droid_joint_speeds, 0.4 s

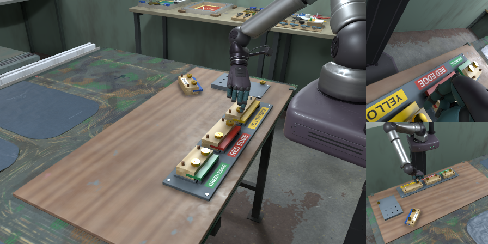R joints 59 68 47 92 -27 69 -132, 408 -129 72, 1 0 -100, -61 80 -1, 19, tips 15 23 124, 15 71 126, 6 44 74, -10 40 66, -21 39 59. Torso joints 777. Base. Camera -96 808 602, 55 -67 -50, -77 -64 1

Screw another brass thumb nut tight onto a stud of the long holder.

[-0.39, 0.02, -0.05, 0.06, -0.69, 0.30, -0.90, 0.81, 0.000, 0.000, 0.000, 0.000, 0.000, 0.000, 0.000, 0.000, 0.000, 0.000, 0.000, 0.000, 0.000, 0.000, 0.000, 0.000, 0.000, 0.000, 0.000]
